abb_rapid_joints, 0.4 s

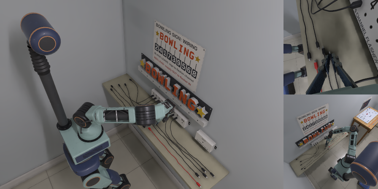R joints 59 64 56 106 -44 45 -76, 484 -46 24, 0 36 -93, 100 1 0, 11. Torso joints 374. Base. Camera -145 -784 1205, 41 60 -68, 83 -56 1
MoveAbsJ [59.0,64.4,55.9,106.0,-43.8,44.5,-75.7], vmax, fine, tool0;
g_MoveTo 10.9;
Set_torso [374.3];
Set_base [0.0,0.0,0.0];

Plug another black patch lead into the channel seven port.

MoveAbsJ [60.2,61.2,56.8,107.9,-41.6,43.2,-71.7], vmax, fine, tool0;
g_MoveTo 0.0;
